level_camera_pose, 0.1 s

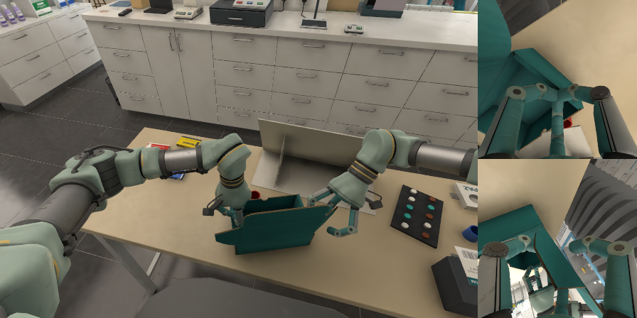R 204 537 296, -52 76 -39, -39 -62 -69, 44, tips 0 -30 134, 25 13 132, -20 25 131. L -12 600 355, 3 100 -9, -98 5 18, 0, tips 0 7 131, 6 -3 131, -5 -2 131. Base. Camera 670, 0 71 70, 100 0 0
R551634324448576461461438431044t500500500i500500500m500500500 L497650339503600491402505518000t500500500i500500500m500500500 B500500500

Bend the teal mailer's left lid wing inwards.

R552634324448576461461438431041t500500499i500502501m500492500 L496653338503599490402505517010t500487490i482511483m520511482
